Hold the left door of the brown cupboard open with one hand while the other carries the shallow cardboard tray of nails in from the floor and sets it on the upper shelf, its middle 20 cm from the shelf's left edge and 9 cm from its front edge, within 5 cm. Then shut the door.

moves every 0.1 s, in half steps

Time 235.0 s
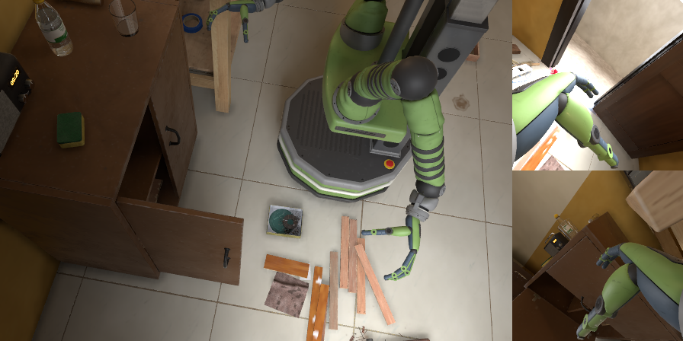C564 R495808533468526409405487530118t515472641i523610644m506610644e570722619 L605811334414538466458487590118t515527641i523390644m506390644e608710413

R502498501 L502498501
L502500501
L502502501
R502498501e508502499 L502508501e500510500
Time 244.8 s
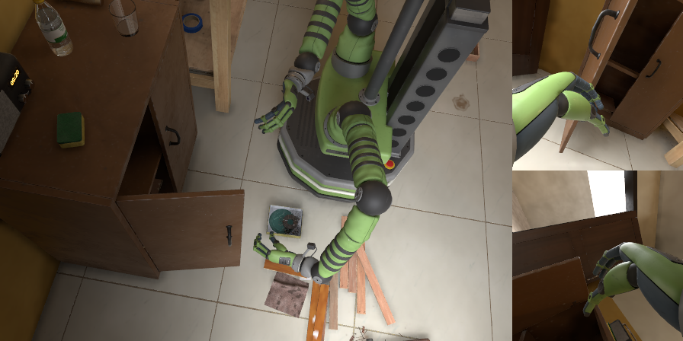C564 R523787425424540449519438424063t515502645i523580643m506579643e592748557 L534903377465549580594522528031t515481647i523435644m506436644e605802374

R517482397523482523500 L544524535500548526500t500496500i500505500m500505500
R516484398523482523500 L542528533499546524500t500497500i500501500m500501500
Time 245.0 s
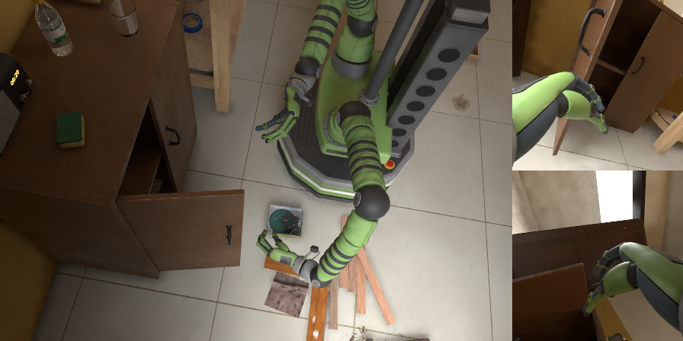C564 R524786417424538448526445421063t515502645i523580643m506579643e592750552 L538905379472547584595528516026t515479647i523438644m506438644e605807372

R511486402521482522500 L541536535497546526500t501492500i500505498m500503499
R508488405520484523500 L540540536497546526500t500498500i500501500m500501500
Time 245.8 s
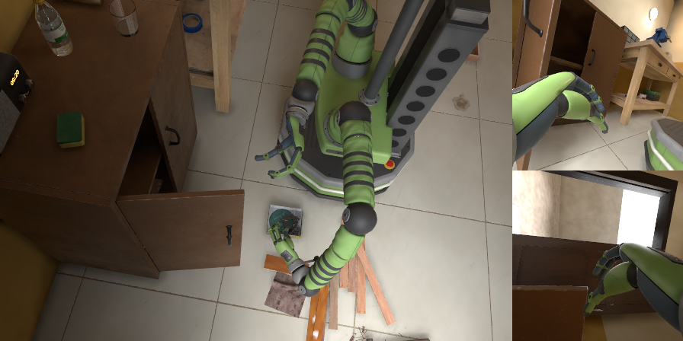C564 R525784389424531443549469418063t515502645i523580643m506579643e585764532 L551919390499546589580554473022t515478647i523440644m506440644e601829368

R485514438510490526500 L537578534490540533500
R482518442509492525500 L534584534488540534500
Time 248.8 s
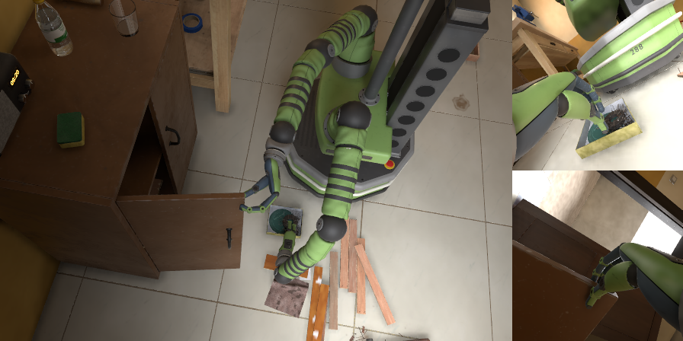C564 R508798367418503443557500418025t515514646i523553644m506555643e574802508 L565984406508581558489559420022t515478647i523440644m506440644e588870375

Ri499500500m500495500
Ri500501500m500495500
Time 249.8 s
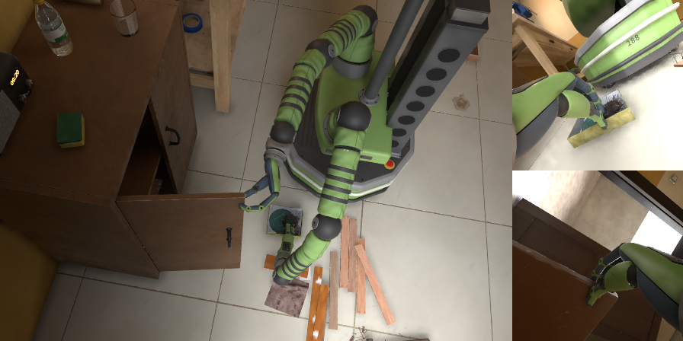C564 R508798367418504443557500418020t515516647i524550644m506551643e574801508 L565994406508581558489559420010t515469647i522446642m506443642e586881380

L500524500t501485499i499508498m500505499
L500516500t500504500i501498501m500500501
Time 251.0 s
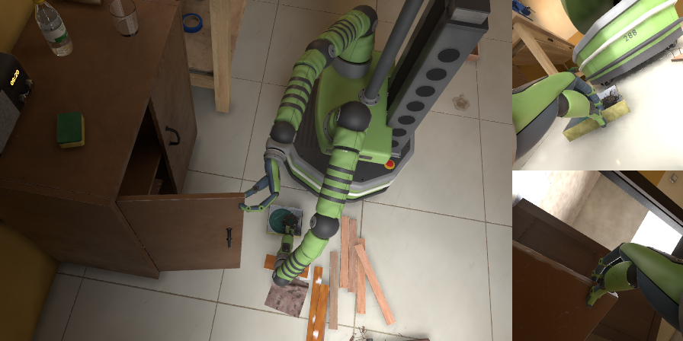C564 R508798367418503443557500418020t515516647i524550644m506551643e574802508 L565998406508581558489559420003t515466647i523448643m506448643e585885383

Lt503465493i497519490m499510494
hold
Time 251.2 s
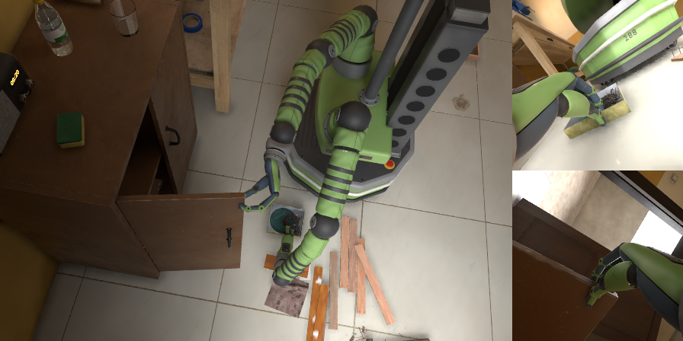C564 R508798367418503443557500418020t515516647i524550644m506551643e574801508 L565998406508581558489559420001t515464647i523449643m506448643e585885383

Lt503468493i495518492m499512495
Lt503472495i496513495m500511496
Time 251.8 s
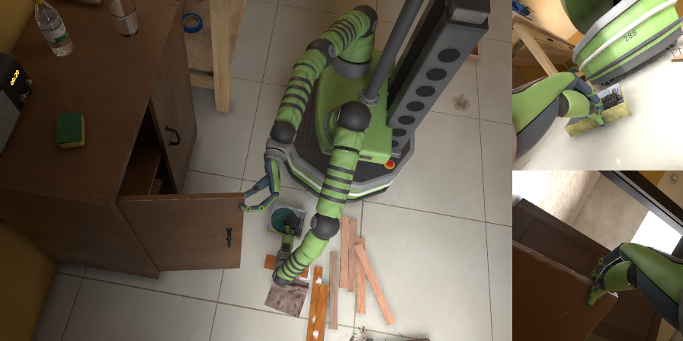C564 R508798367418503443557500418020t515516647i524550644m506551643e574801508 L565997406508581558489559420001t514465646i523450643m506448644e586884382

L500456500508500499500t503488499i499506497
L501444498511500499500t503488499i499505498m500506497
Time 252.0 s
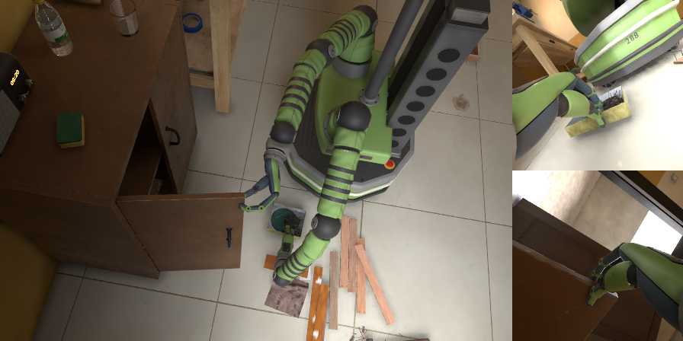C564 R508798367418503443557500418020t515516647i524550644m506551643e574801508 L565995406507580560490560421003t514467646i522450643m506448644e586883381

L500446497511500499500t503489499i499504498m500504497
L501460498t503491499i499504498
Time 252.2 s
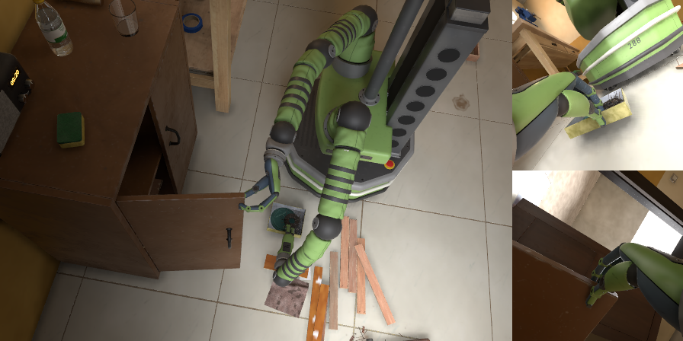C564 R508798367418503443557500418020t515516647i524550644m506551643e574801508 L565991406508579561490562422004t514467646i523449644m506448644e587880379

Lt502493500m500504498
Lt502495500i500504498m500504498
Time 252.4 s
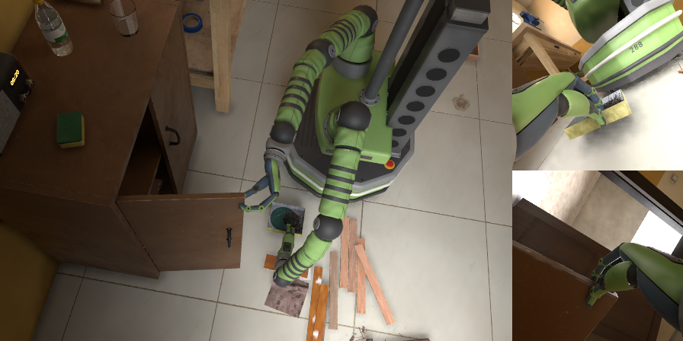C564 R508798367418503443557500418020t515516647i524550644m506551643e574801508 L565988406508577563490563423004t515467646i523448644m506447644e587879379

Lt502497500i500503499
Lm500503498
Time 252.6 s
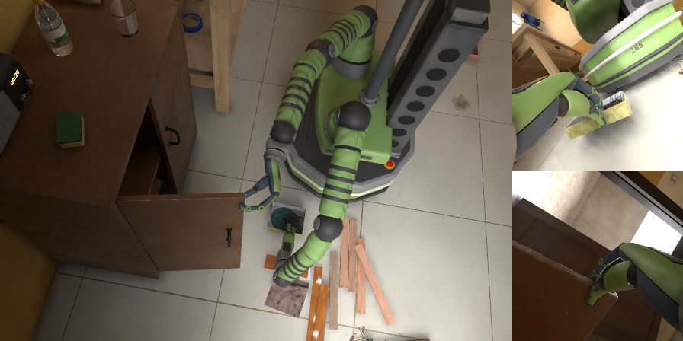C564 R508798367418503443557500418020t515516647i524550644m506551643e574801508 L565988406508577563490563423005t515467646i523448644m506447645e587878379

hold
L493490502503498500500t501496500m499504498
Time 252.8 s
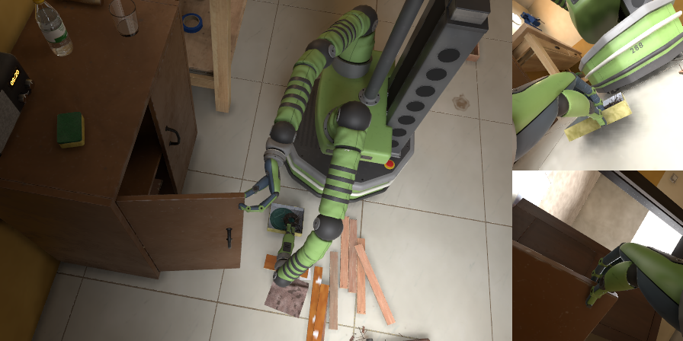C564 R508798367418503443557500418020t515516647i524550644m506551643e574801508 L565988406508577563490564423006t515468646i524447645m507447645e587879379

L481478505504492498500
L461460510508482499500
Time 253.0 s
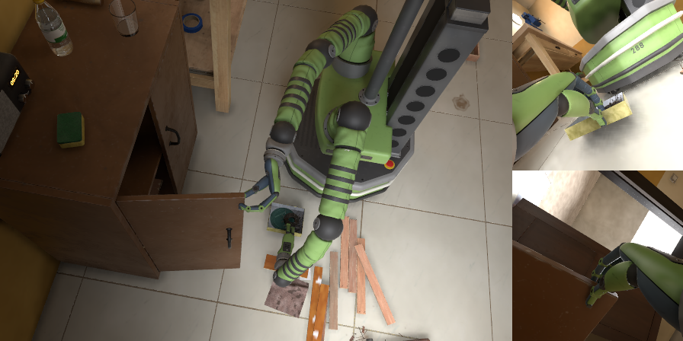C564 R508798367418503443557500418020t515516647i524550644m506551643e574801508 L564988406507577564491564424006t515468646i524447645m506447645e587878379

L439440516511472499500i499504498
Rt502518501m499495498 L421422520513462500500t502493500i499505498m500505497
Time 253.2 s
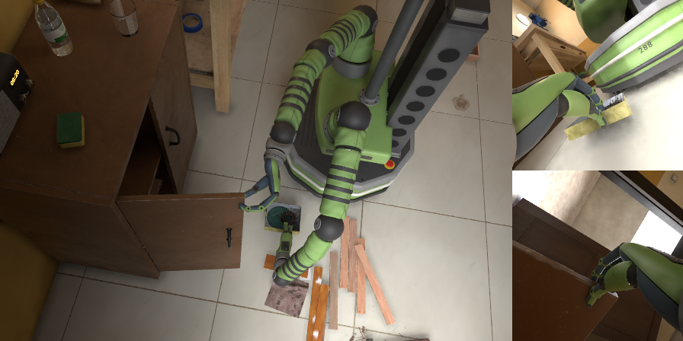C564 R508798367418503443557500418020t515516647i524550644m506551643e574801508 L560984407504576565495565425006t515468646i524447645m506447645e588876377

L407408524516456500500t502492500i498506497
L400398523516452502500t502490500
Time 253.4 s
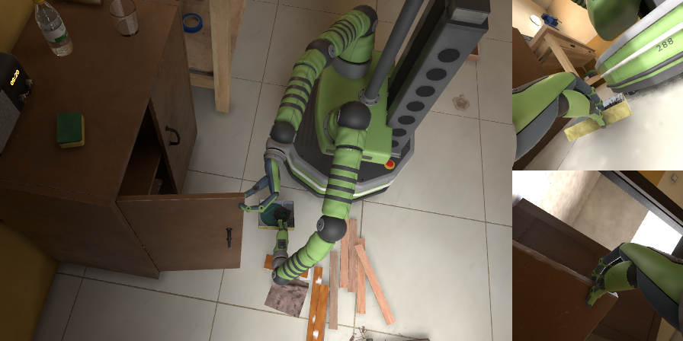C564 R508798367418503443557500418020t515516647i524550644m506551644e574801508 L553978409497574568503568426006t515468646i523447644m506447645e590872375

L397394524516450502500m500505497
L396390523510448503500t502489500i499507497m500506497
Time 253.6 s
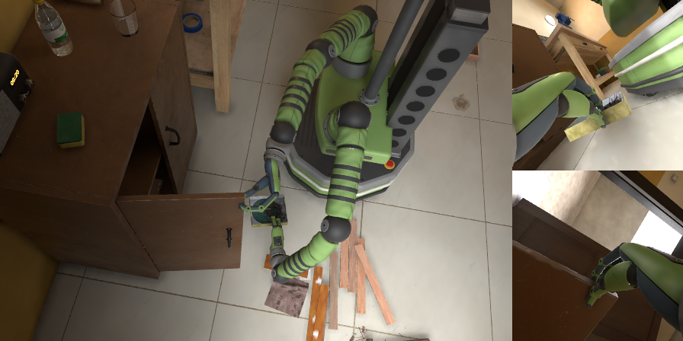C564 R508798367418503443557500418020t515516647i524550644m506551644e574801508 L545971411489571569512570430005t515468646i523448644m506447645e592868373

L394388521508446503500t502487499i499508496m500506496
L396386520504446501500t502485499i499509496m500507496
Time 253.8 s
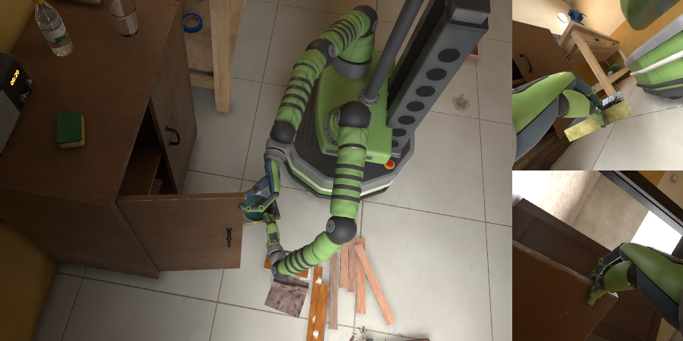C564 R508798367418503443557500418020t515516647i524550644m506551644e574801508 L539965412481570569518571433005t515467646i523448644m506447645e596862371

L398384517504448501500t502484499i498509496
L401382516503450500500t502485499
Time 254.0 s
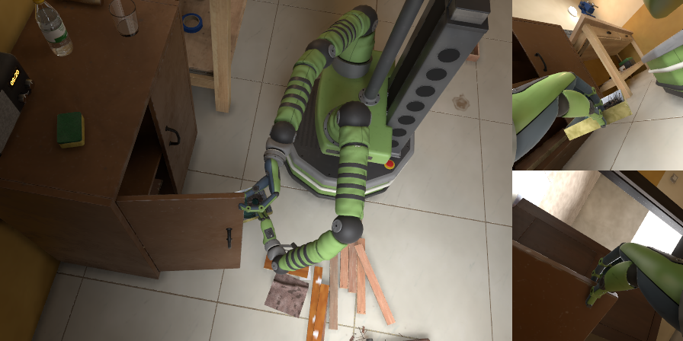C564 R508798367418503443557500418020t515516647i524550644m506551644e574801508 L528955414470569565529572437004t515467646i523449644m507448644e599856369

L403380513502450501500t503486499i498508497
L405376512502452501500t503487499i499507497
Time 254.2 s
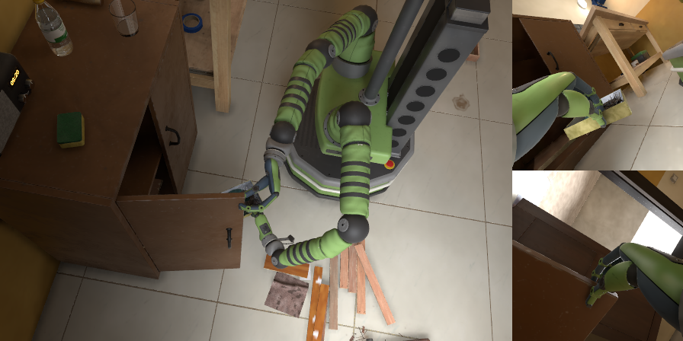C564 R508798367418503443557500418020t515516647i524550644m506551644e574801508 L521946415462569561537572441004t515467646i523449644m507448644e603850368

L406374510502452501500
L408372507502454501500t502488499e547438496
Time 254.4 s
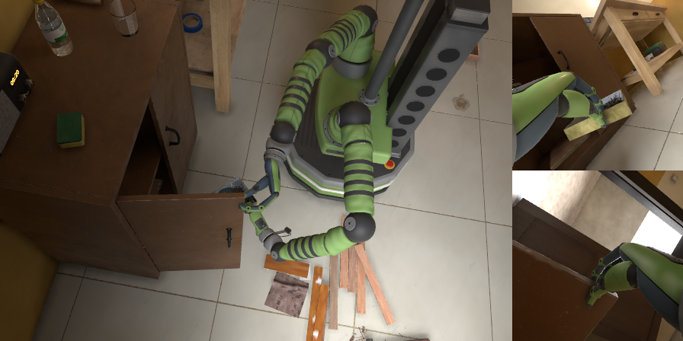C564 R508798367418503443557500418020t515516647i524550644m506551644e574801508 L515940415457569557542572445004t515467646i523449644m507448644e606844367

L412370505500454503500t502489499i499506497m499506496e545446497
L415368502500456503500t502490500m499505497
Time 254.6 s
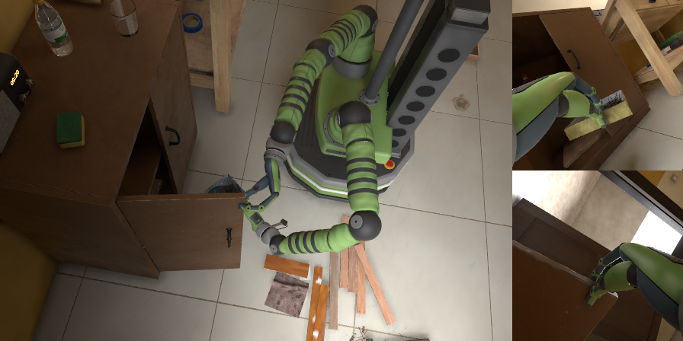C564 R508798367418503443557500418020t515516647i524550644m506551644e574801508 L508930415450570552549572450004t515467646i523449644m507448644e609840367

L416368500500460503500t502491500i499505498
L420366498502462501500t502492500i499504498
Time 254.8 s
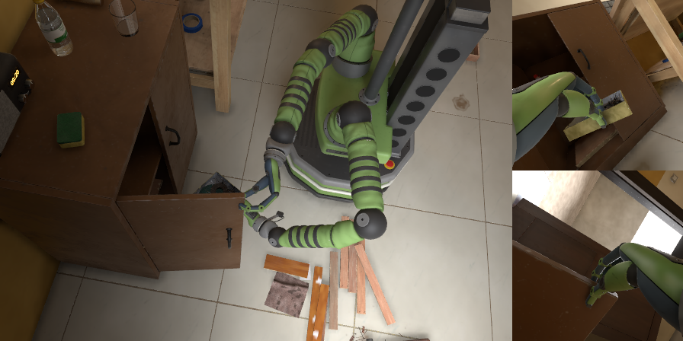C564 R508798367418503443557500418020t515516647i524550644m506551644e574801508 L501921415445569546554572456005t515468646i524449644m506448644e612836367

L421364497502464501500t502490500i499505498
L424362494502464501500t503486499i498507497m500506497
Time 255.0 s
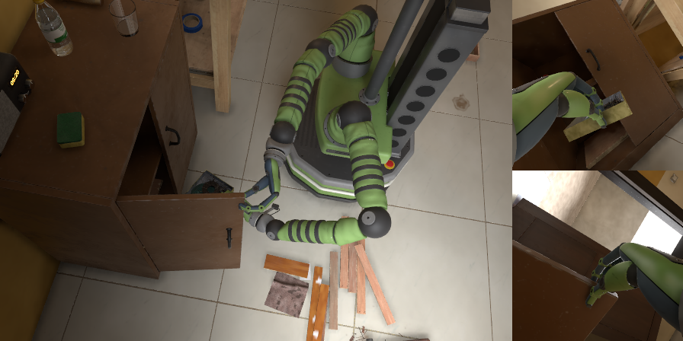C564 R508798367418503443557500418020t515516647i524550644m506551644e574801508 L493909414440570539559572463005t515468646i524448644m506448644e615834367

L427360493500466503500t503484499i498508496m500506496e543534503
L428360492500470503500e539568505
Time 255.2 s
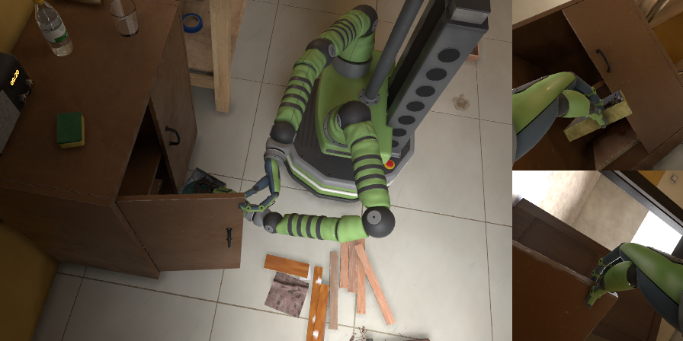C564 R508798367418503443557500418020t515516647i524550644m506551644e574801508 L488902414437570535561572467005t515468646i523448644m506448644e618834368

L426360490500472503500t502486499e525582504
L423362488500474503500t502487499i499507497
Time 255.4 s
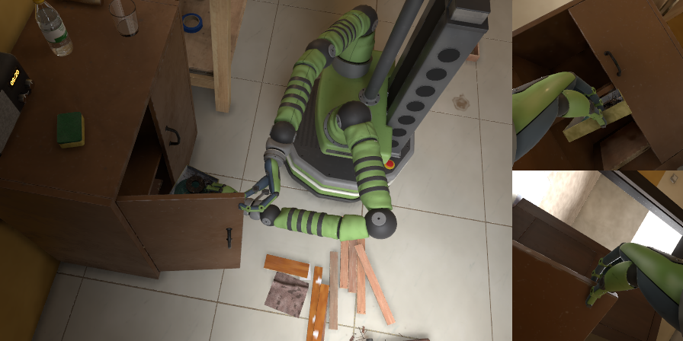C564 R508798367418503443557500418020t515516647i524550644m506551644e574801508 L481889413435570529564572472004t515467646i523449643m506448644e621839368

L413368488500474503500
L402384495500478503500
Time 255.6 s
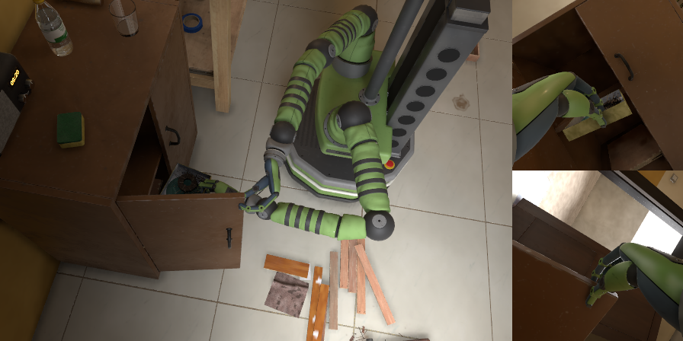C564 R508798367418503443557500418020t515516647i524550644m506551644e574801508 L477882412433570526566571476004t515467646i523449643m506448644e619843368

L389408505500482503500e408564501
L385436514500486503500t502488499m500506497e390572508
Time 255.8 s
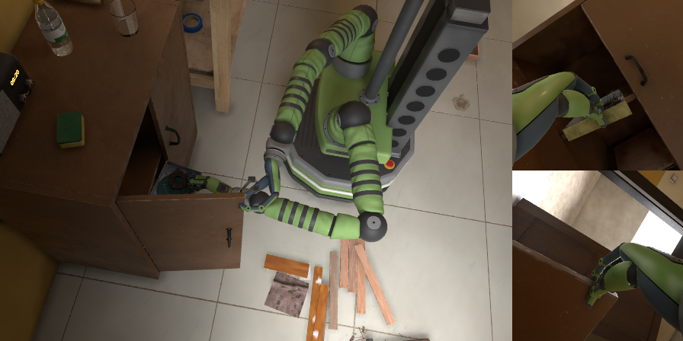C564 R508798367418503443557500418020t515516647i524550644m506551644e574801508 L467872411432570521567571480004t515467646i524449643m506448644e613847368

L383460520500490503500t502489500i498506498
L387478524500492503500t502490500m499505498
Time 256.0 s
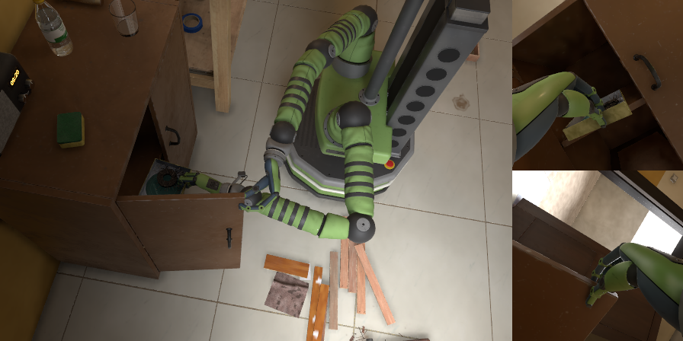C564 R508798367418503443557500418020t515516647i524550644m506551644e574801508 L458868412431570519568572482004t515467646i523449644m507448644e604851368

L393490523500492503500t502491500i499505498
L400496523t503489499i499506497m499505497e397558528
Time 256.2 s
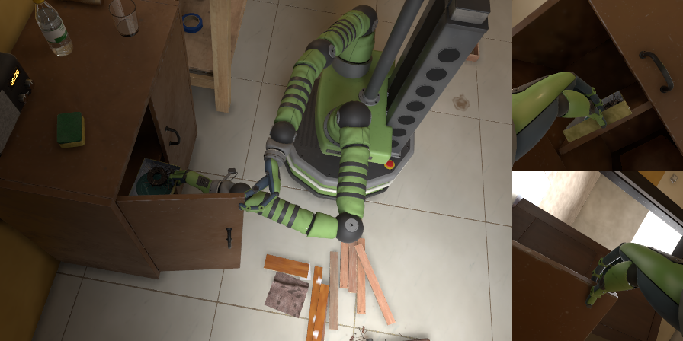C564 R508798367418503443557500418020t515516647i524550644m506551644e574801508 L452867413431570518568572483005t515468646i523448644m506448644e596854369

L406500523500494503500t503486499i499508496m500506496e405552530
L413504521500494503500
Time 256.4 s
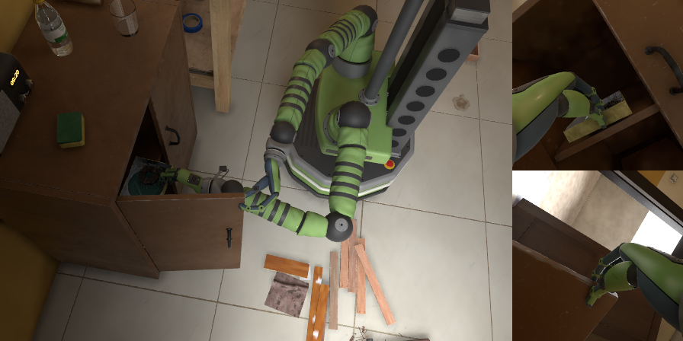C564 R508798367418503443557500418020t515516647i524550644m506551644e574801508 L443867415430570517568572485004t516468646i523449644m506448644e588858371

L418506520i498507497
L425508518500494503500t502489499i498506497m500505497
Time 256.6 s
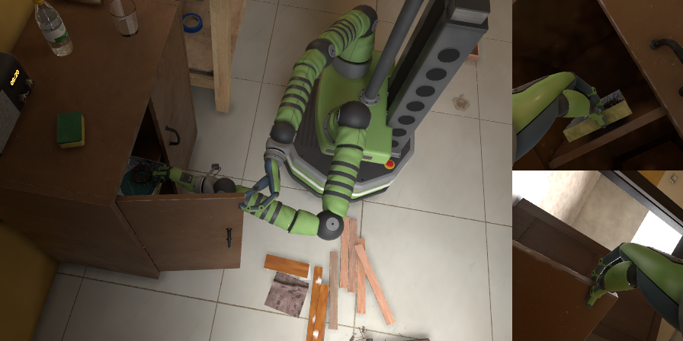C564 R508798367418503443557500418020t515516647i524550644m506551644e574801508 L436868416430570516568572486004t516468646i523449644m506448644e582860374

L432510515t502489500i498505498
L440514514t502490500
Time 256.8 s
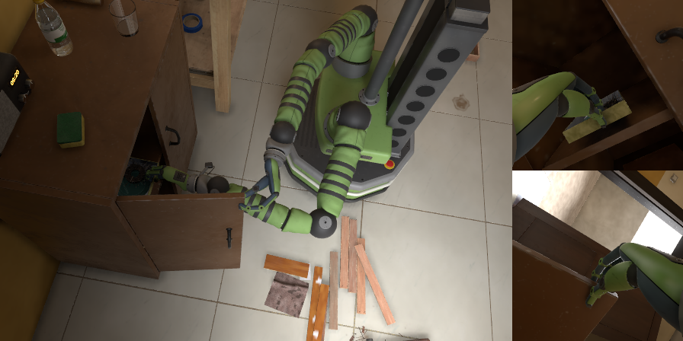C564 R508798367418503443557500418020t515516647i524550644m506551644e574801508 L431869418430569515568572486004t516468646i523448644m506448644e577862376

L447516512499496502500m500504498e451528527
L457520509t502487499i499507497m500505497e459532526
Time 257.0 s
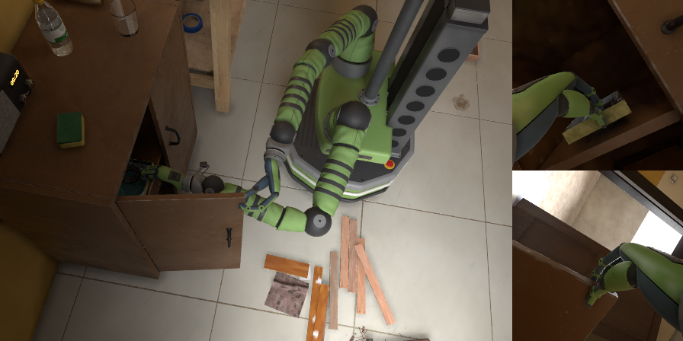C564 R508798367418503443557500418020t515516647i524550644m506551644e574801508 L426871418429569515568572487005t516468646i523448644m506448644e573863377

L465526508t502483498i499510495m499506496
L474526507500498503500t502482498i498511495m499507496
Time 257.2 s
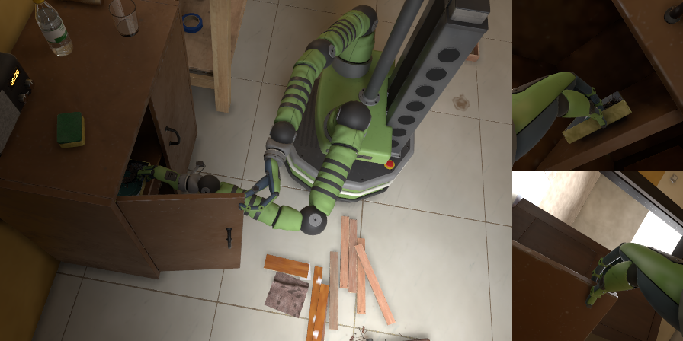C564 R508798367418503443557500418020t515516647i524550644m506551644e575801508 L423873419430570514568572487004t516467646i523448644m506448644e570865379

L482528504t502484499i498510496
L489526504t501493500i499504499m500503499
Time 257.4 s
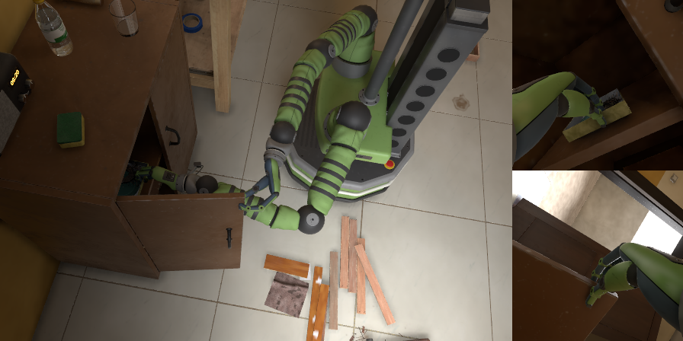C564 R508798367418503443557500418020t515516647i524550644m506551644e575801508 L422874419429569514568572487003t515467646i523449643m506448644e568867381

L496516502499500502500t500501500i500499500m501500500
Rt501517501i497489496 Li500499500m501499500
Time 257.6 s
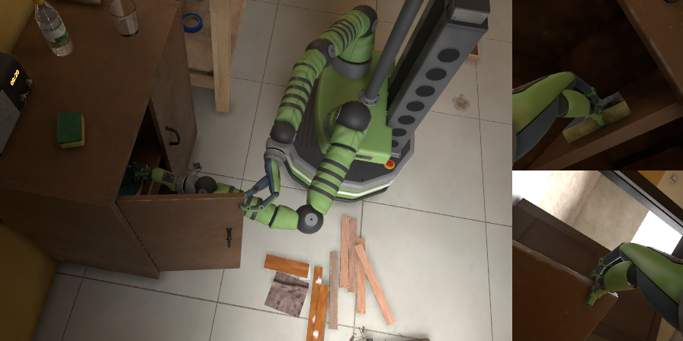C564 R508798367418503443557500418020t515516647i524550644m506551644e575801508 L421877419429569514568572488006t515468646i523448644m506448644e568868381

L502500501t500501500i500498499m500498499
Lt500502500i500498499m500498499
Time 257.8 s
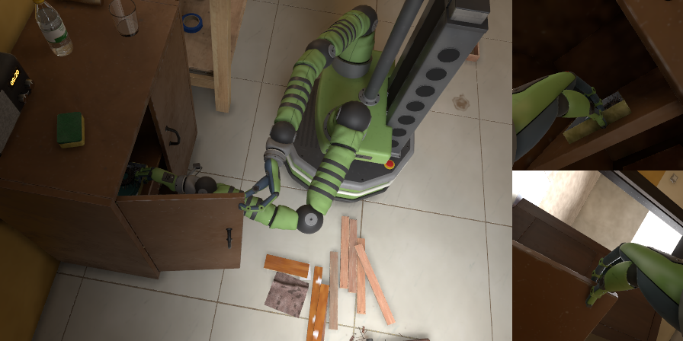C564 R508798367418503443557500418020t515516647i523550644m506551644e575801508 L421877419429569513568572487007t515469646i523446644m507447644e568869381

Lt500503500i500498499m500497499
Lt500507501i500496500m500496500
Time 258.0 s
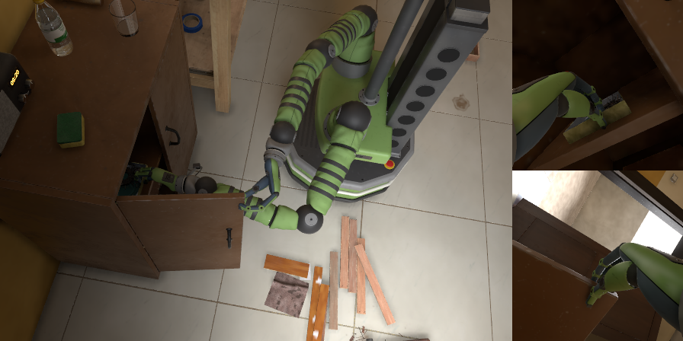C564 R508798367418504443557500418020t515516647i523550644m506551644e574801508 L421877419429569513568572487010t515470646i523445644m506445644e568869381

Lt500507500i500496500m500496500
Lt500508500i500498500m500499500
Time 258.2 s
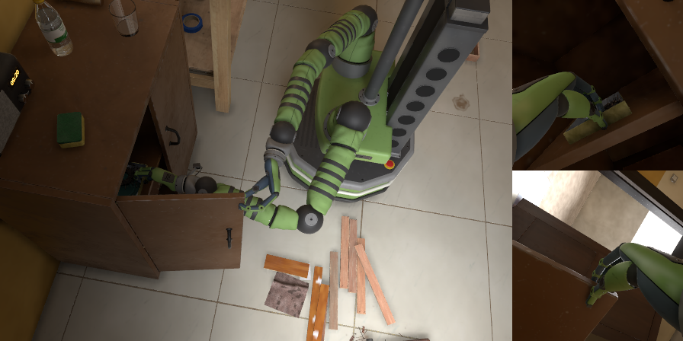C564 R508798367418504443557500418020t515516647i523550644m506551644e574801508 L421877419429569513568572487013t515471647i523443644m506443644e568869381

Li500501500m500501500
Lt500508500
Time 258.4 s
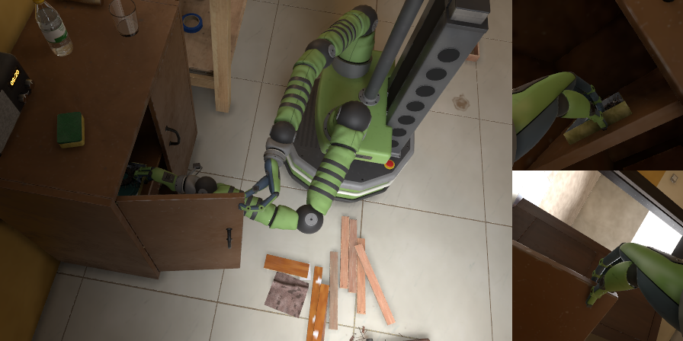C564 R508798367418503443557500418020t515516647i523550644m506551644e574801508 L420877420429569513568573487015t515472647i523442644m506443644e568869381

hold
Lt499508500
Lt499508499
Lt499509499
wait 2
R503498505 L500488500t500513499i500497500m500497500
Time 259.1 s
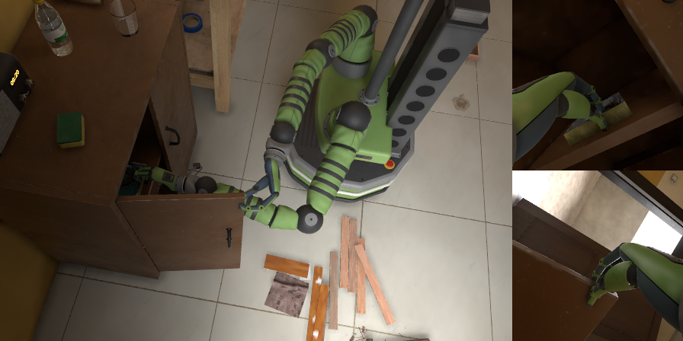C564 R508798367418503443557500418020t515516647i523550644m506551644e574801508 L420877420429569513567573487016t515474647i523443644m506443644e568869381

R504498508 L503474500t500514499
L513460500500496500500t499514499
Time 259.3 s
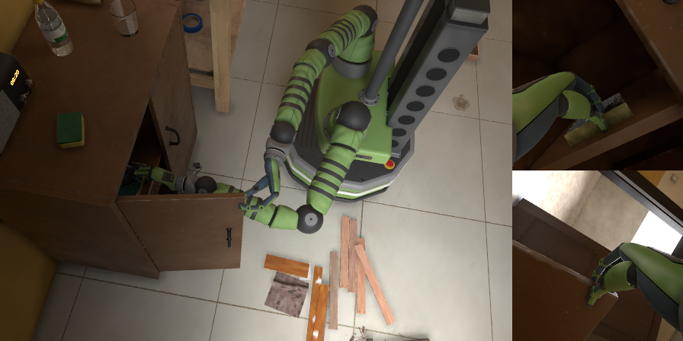C564 R508798367418503443557500418020t515516647i523550644m505551644e574801508 L420876420429569513568573487024t515479647i523441644m506441644e568868381

L530456503500492500500e517514498
R505498504500498500500 L561456510500484500500t500499500e536556506
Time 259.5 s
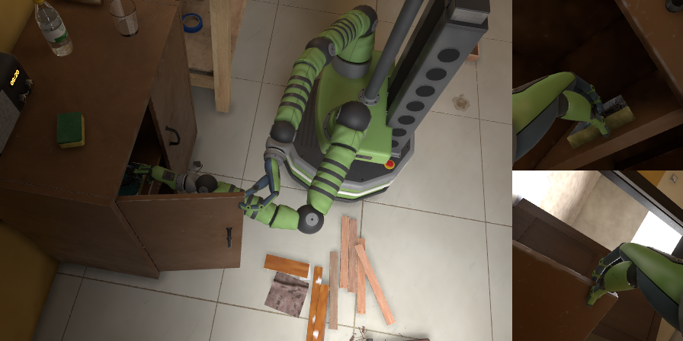C564 R508798368418503443557500418020t515516647i523550644m506551644e574800508 L421874419429569513568572488030t515485646i523440644m506440644e568867381

L590468518500476500500t500494500e553594516
L611500526499470502500
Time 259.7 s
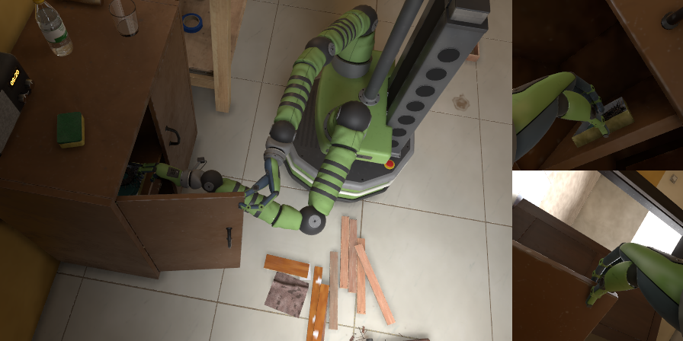C564 R508798368418503443557500418020t515516647i523550644m506551644e574800509 L427870420428569509569572491028t515483647i523440644m506440644e572872381

Rt500517500i498489495 L621532531499466504500t500496500e580628535
L607572536499474507500t500498500e585606528
